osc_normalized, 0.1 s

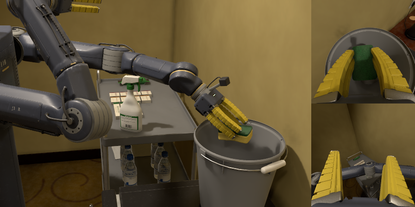R 372 -57 1508, 43 90 -7, 85 -43 -30, 110. L 865 -238 1136, 72 -42 -56, -51 -86 0, 45. Camera 560 -1250 1676, 4 91 -41, 100 -4 1

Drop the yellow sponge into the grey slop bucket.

[0.000, 0.000, 0.000, 0.000, 0.000, 0.000, -1.00, 0.005, -0.004, -0.010, 0.000, 0.008, 0.006, 0.23]
